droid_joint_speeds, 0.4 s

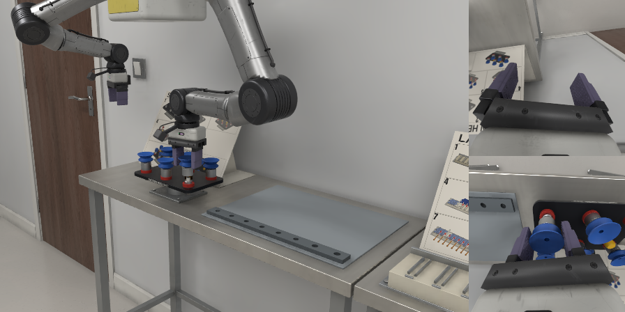R joints 11 34 -101 123 5 -88 -111, 48 -95 128, 0 0 -100, -50 86 0, 49. L joints -66 18 39 130 44 -76 -16, 25 475 231, 0 0 -100, 0 100 0, 94. Torso joints 675. Base. Camera -477 -1253 489, 49 83 -26, 86 -50 1

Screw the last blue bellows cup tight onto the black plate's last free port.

[0.00, -0.03, 0.00, -0.14, 0.00, 0.11, -0.01, 0.58, 0.00, 0.00, 0.00, 0.00, 0.00, 0.00, 0.00, 0.00, 0.000, 0.000, 0.000, 0.000]
